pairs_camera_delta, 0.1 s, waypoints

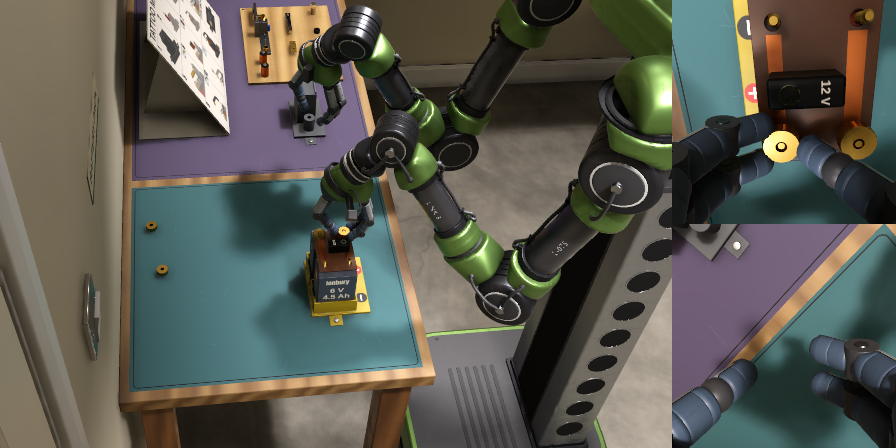R -42 -223 1792, -10 65 75, 82 48 -31, 30, tips 0 -24 146, 12 23 147, -12 23 146. L 13 8 1651, -5 67 74, -100 -4 -4, 13, tips 0 16 144, 12 -15 146, -12 -13 146. Base. Camera 1365, 6 -66 -75

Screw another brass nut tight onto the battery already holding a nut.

R: position x=+0 y=+0 z=+0 grip=+1 thumb thumb_x=+0 thumb_y=+0 thumb_z=+0 index index_x=+0 index_y=+0 index_z=+0 middle middle_x=+0 middle_y=+0 middle_z=+0 | L: position x=+0 y=+1 z=-2 rotation rx=+2.1 ry=-21.7 rz=-24.1 grip=+3 thumb thumb_x=+0 thumb_y=+1 thumb_z=+1 index index_x=+0 index_y=+0 index_z=+0 middle middle_x=+0 middle_y=-2 middle_z=+1 | base forward=+1 left=+0 turn_left=+0.0
